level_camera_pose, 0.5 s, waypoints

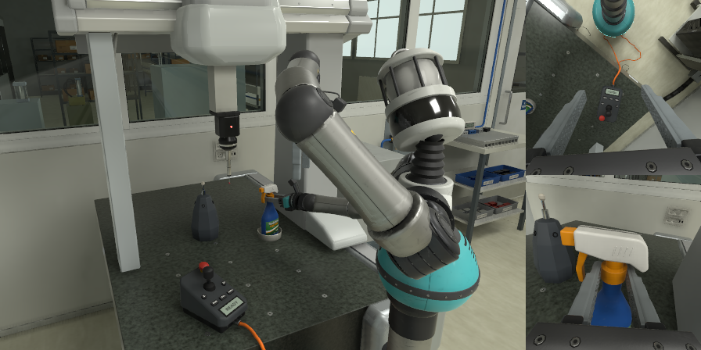R 20 608 1517, -70 18 69, 70 1 71, 33. L 88 276 870, 0 100 0, -33 0 -94, 80. Camera 1626, 0 32 95, 100 1 0
R505652629430518569570501571033 L522569467500600500467500406080

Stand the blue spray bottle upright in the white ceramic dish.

R505654629430518569571501571043
